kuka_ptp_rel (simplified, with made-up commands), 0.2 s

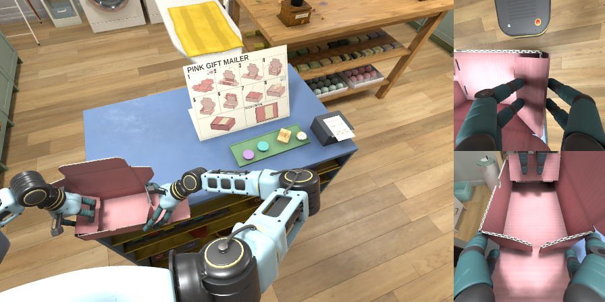R joints 54 58 -91 111 104 -30 31, 381 -60 827, 4 76 -65, 100 -5 0, 112, tips 20 -69 130, 19 86 119, -19 68 130, -19 -59 131. L joints 47 48 -65 116 66 -86 -33, 399 134 855, -1 -16 -99, 7 99 -16, 32, tips 18 33 131, 19 -15 130, -19 -15 130, -19 32 130. Torso joints 709. Base. Camera 26 -212 1627, 53 -17 -83, -27 -96 2

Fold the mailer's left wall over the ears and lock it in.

R: PTP_REL {A1 -0.04, A2 0.00, A3 0.01, A4 -0.02, A5 0.03, A6 0.02, A7 -0.08}
L: PTP_REL {A1 -3.50, A2 4.22, A3 3.45, A4 -0.38, A5 6.66, A6 6.92, A7 -6.08}
L: GRIP(17.0)
